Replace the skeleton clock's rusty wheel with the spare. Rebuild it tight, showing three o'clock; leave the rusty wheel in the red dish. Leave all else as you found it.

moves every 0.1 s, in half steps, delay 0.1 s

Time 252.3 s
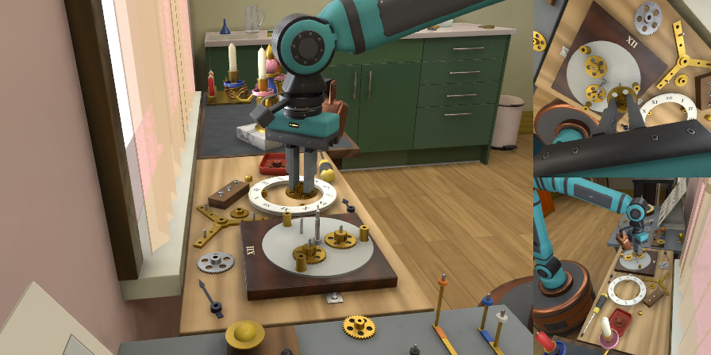C523 R513580416500600500418500557018

R503544498
R503534501
hold
R501506502
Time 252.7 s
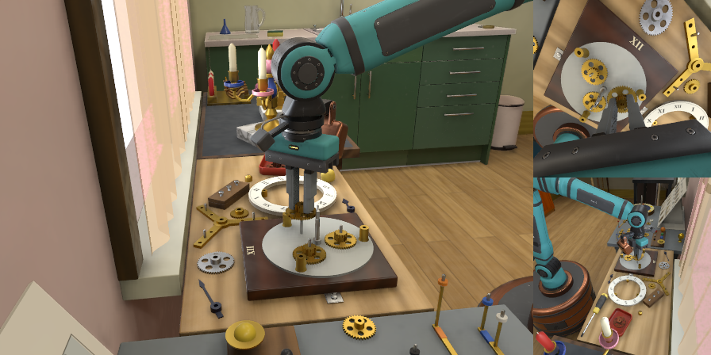C523 R513588415500600500418500557018

hold
hold
R503508501
R504518502
hold
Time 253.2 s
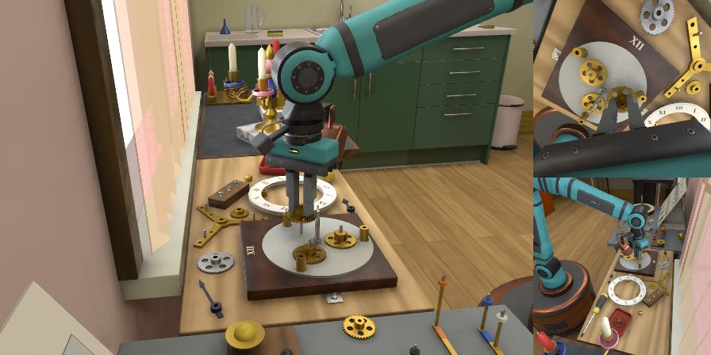C523 R513589415500600500418500557018

R502506503
R501500502
hold
hold
R503506501
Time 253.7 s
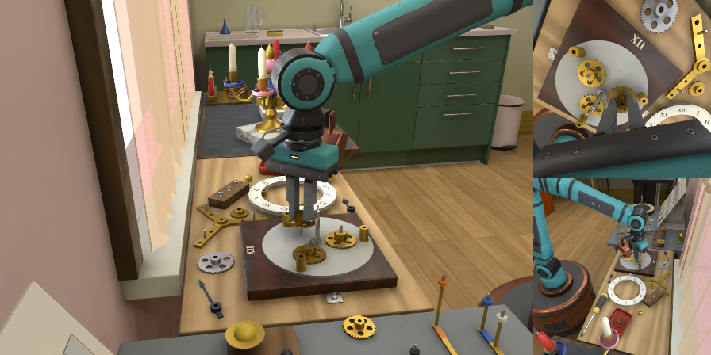C523 R513591416500600500418500557018

R503514501
R501520502
R501520502
R501518502
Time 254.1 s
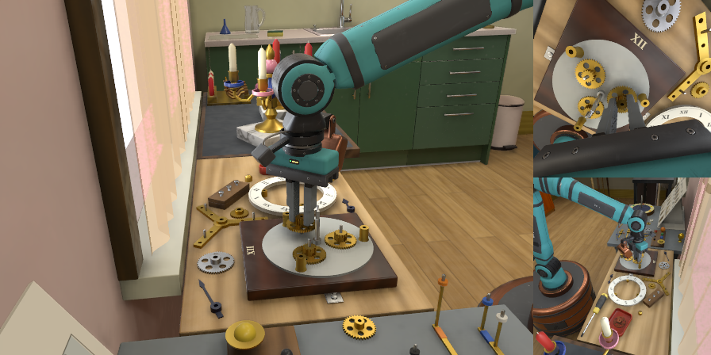C523 R513594416500600500418500557018

R503518501
R503512501
hold
hold
